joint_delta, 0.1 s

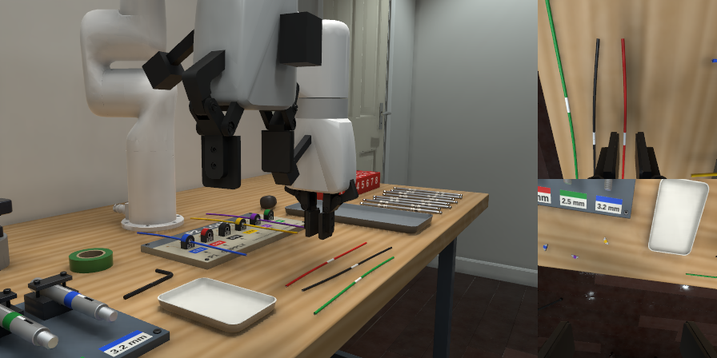R joints 27 13 8 107 -2 59 -145, 500 -38 987, 0 0 -100, 0 100 0, 89. L joints 62 6 -49 141 8 35 -92, 457 243 873, 0 0 -100, -99 15 0, 14. Camera 686 -372 1033, -45 88 -15, 89 45 0

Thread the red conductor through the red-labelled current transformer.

L497507505495507499487500
